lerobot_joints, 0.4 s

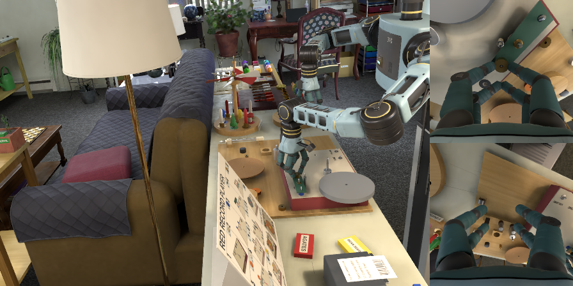R joints 62 64 -73 135 -105 92 138, 341 -199 182, 0 0 -100, -35 94 0, 45, tips 18 -30 131, 19 31 131, -19 30 131, -19 -31 131. L joints 59 41 -76 98 -114 86 93, 464 159 96, 0 0 -100, 79 62 0, 17, tips 18 17 130, 19 -17 131, -19 -6 127, -19 6 127. Torso joints 753. Base. Camera 638 1358 772, 6 -91 -42, -100 -2 -10
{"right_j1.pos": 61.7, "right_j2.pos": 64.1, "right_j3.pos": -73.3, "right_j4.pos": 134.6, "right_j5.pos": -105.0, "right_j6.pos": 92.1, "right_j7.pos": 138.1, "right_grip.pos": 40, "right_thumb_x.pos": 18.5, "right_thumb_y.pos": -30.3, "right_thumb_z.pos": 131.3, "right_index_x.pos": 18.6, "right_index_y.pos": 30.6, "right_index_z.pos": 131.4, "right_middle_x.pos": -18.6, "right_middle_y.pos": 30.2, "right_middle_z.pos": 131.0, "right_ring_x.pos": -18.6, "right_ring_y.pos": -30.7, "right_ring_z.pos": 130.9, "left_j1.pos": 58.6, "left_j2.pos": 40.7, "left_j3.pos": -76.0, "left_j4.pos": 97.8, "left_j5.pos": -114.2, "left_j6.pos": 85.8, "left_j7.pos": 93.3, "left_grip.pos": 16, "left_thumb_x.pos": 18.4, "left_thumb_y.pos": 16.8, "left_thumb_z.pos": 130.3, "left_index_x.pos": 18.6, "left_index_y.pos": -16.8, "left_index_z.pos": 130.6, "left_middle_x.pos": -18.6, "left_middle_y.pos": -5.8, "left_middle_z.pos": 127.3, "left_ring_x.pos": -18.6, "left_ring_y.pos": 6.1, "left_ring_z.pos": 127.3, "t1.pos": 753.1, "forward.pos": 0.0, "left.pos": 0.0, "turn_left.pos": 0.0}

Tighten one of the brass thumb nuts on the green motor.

{"right_j1.pos": 61.8, "right_j2.pos": 64.1, "right_j3.pos": -73.3, "right_j4.pos": 134.6, "right_j5.pos": -105.0, "right_j6.pos": 92.1, "right_j7.pos": 138.1, "right_grip.pos": 40, "right_thumb_x.pos": 18.5, "right_thumb_y.pos": -29.9, "right_thumb_z.pos": 131.3, "right_index_x.pos": 18.6, "right_index_y.pos": 30.2, "right_index_z.pos": 131.3, "right_middle_x.pos": -18.6, "right_middle_y.pos": 30.2, "right_middle_z.pos": 131.2, "right_ring_x.pos": -18.6, "right_ring_y.pos": -30.3, "right_ring_z.pos": 131.3, "left_j1.pos": 61.6, "left_j2.pos": 42.4, "left_j3.pos": -81.0, "left_j4.pos": 101.3, "left_j5.pos": -112.2, "left_j6.pos": 83.7, "left_j7.pos": 45.7, "left_grip.pos": 2, "left_thumb_x.pos": 18.4, "left_thumb_y.pos": 7.3, "left_thumb_z.pos": 126.8, "left_index_x.pos": 17.6, "left_index_y.pos": -1.2, "left_index_z.pos": 124.1, "left_middle_x.pos": -18.6, "left_middle_y.pos": -0.3, "left_middle_z.pos": 124.3, "left_ring_x.pos": -18.6, "left_ring_y.pos": 0.6, "left_ring_z.pos": 124.3, "t1.pos": 753.0, "forward.pos": 0.0, "left.pos": 0.0, "turn_left.pos": 0.0}
